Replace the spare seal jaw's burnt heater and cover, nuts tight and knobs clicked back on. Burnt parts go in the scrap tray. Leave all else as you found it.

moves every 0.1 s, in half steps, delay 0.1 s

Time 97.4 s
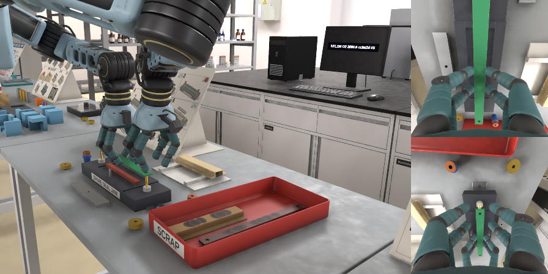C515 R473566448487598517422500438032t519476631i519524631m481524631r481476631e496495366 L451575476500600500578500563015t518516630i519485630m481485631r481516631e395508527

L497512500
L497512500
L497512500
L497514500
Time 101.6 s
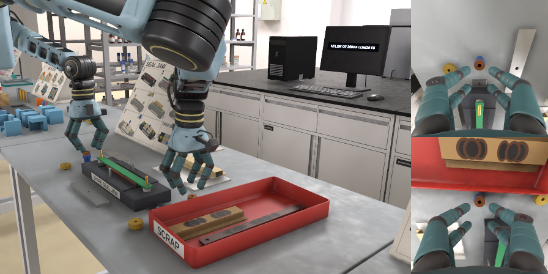C515 R492580447496600506422500438030t519477631i519524631m481523631r481477631e497497373 L418580517504600494578500562029t518523631i519477631m481477631r481523631e348496543

R501528496 L497528500
R501534496 L497532500
R498528496 L498526499
L498516499
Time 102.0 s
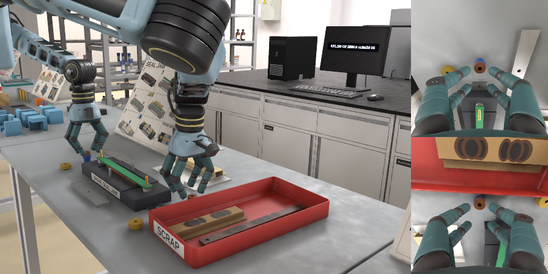C515 R493583447495600506422500437030t519477631i519524631m481523631r481477631e496499373 L417583517504600494578500562030t518523631i519477631m481477631r481523631e349497543

hold
R498502499
hold
hold
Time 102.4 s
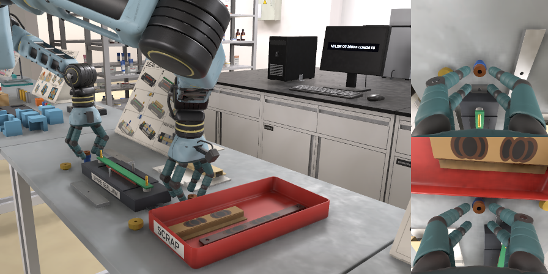C515 R493585447496600506422500438030t519477631i519524631m481523631r481477631e496499373 L417585517504600494578500562030t518523631i519477631m481477631r481523631e349498543

hold
R497500500500502500500t500511500i500489500m500489500r500511500 L500500497t500489500i500511500m500511500r500489500
Ri500488500 L500500497500502500500
Rt500504500i500497500m500497500r500503500 Lt500495501i500505500m500505500r500495500
R500498500500502500500t500504498i500494498m500494498r500506498 Lt500499499i500505498m500505498r500495498
Rt500507497i500489496m500491496r500509496 Lt500496497i500510496m500507496r500493496
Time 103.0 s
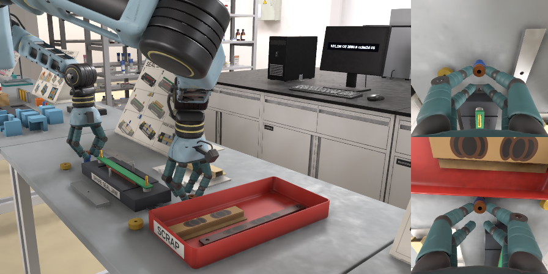C515 R493585447496600506421500438017t519484632i519517632m481515631r481485631e496500374 L418585517504600494579500562017t518516631i519483632m481485631r481514631e349498543

Rt500508496i500487495m500488495r500512495 Lt500494496i500512495m500510495r500490495
hold
Rt500509497i500486495m500494498r500506498 Lt500492498i500512496m500506498r500494498
hold
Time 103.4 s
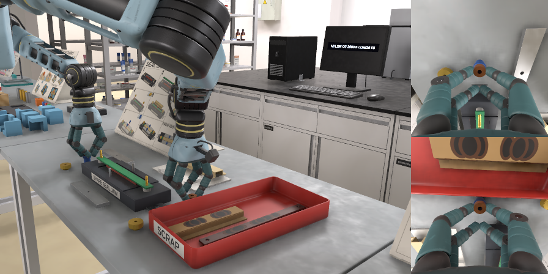C515 R493585447495600506421500439015t519485630i519516631m481507628r481493628e496500374 L418585517504600494579500561015t518516630i519484630m481493627r481507627e349498543

R498498499t500508498 L498496499
R498488499 L498486499
R496474499 L500474497
R487458503 L506458489
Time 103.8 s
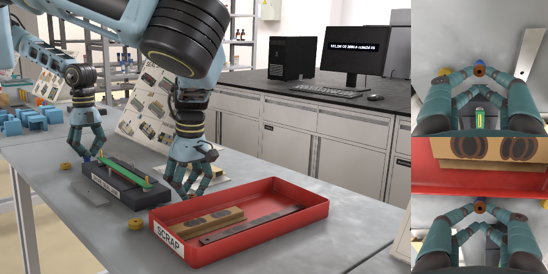C515 R493585447495600506421500439014t519485631i519516631m481506628r481494628e496499374 L418585517504600494579500561015t518515630i519484631m481493628r481506628e349498543

R472448506 L515450479
R446450516 L534450455e539494506
R417456526 L553454432
R395462534500498500500 L566460415
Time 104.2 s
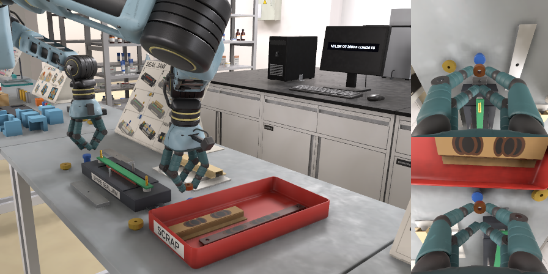C515 R488577449496600506421500439014t519485631i519516631m481506628r481494628e497498374 L421577514505600494579500561015t518515630i519484631m481493628r481506628e353496544

R389466536 L573466407500498500500
R400474532 L565474416
R417482526 L553482432
R442494517 L535494454
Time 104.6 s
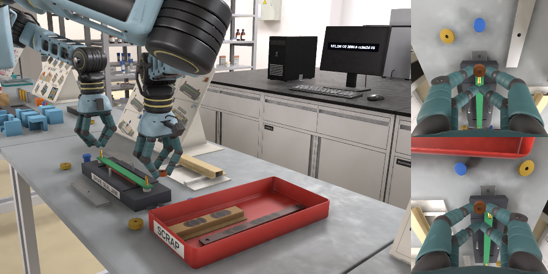C515 R474573454496600506421500438014t519485631i519516631m481506628r481494628e497499379 L430573502504600494579500562015t518515630i519484631m481493628r481506628e364499543

R464506509 L518504471
R481510505 L508510483
R490512500 L501512493
L500508497
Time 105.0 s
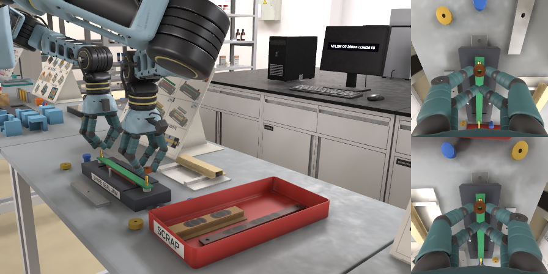C515 R467573456496600506422500438014t519485631i519516631m481506628r481494628e496501383 L434572496504600494578500562015t518515630i519484631m481493628r481506628e370501541

R498504499
hold
hold
hold
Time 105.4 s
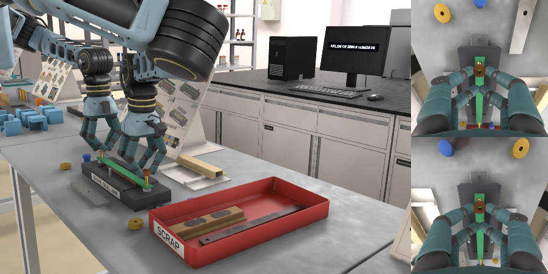C515 R467574456496600506422500438014t519485631i519516631m481506628r481494628e496502383 L435574496504600494578500562015t518515630i519484631m481493628r481506628e370502541

R498500499 L498500499
R498502499 L498502499
R498506499 L498506499
R498510499e501498506 L498510499
R498512499 L498512499
R498514499 L498514499
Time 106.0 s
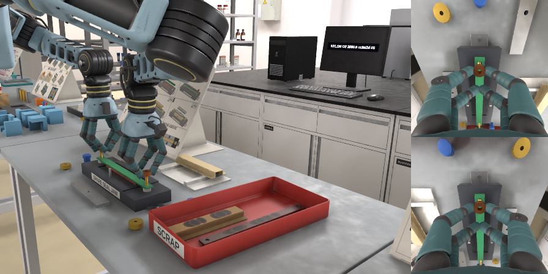C515 R467575456496600506422500438014t519485631i519516631m481506628r481494628e496502384 L435574496504600494578500562015t518515630i519484631m481493628r481506628e370502541

R498514499 L497514500
R498514499 L497516500
R498514499 L498516499
R498516499 L498516499
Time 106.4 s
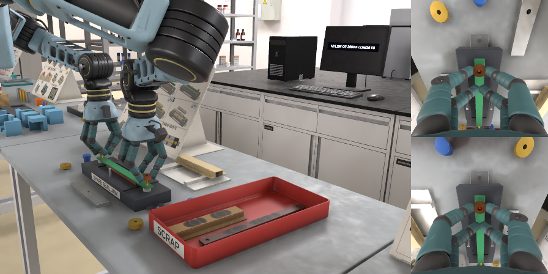C515 R467577456496600506422500438014t519485631i519516631m481506628r481494628e496502384 L435577496504600494578500562015t518515630i519484631m481493628r481506628e370503540

R498516499 L497514497
R498516499 L498514499
R498512499 L498512499
L498508499
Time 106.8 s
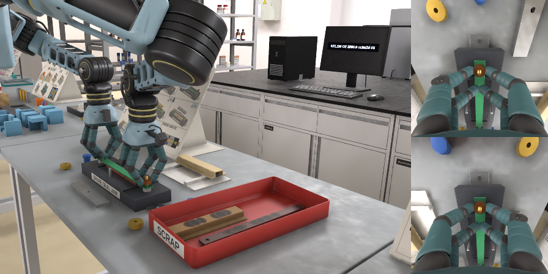C515 R467579456496600506422500438014t519485631i519516631m481506628r481494628e496503384 L435579496504600494578500562015t518515630i519484631m481493628r481506628e370504540

hold
hold
R498500499
hold
hold
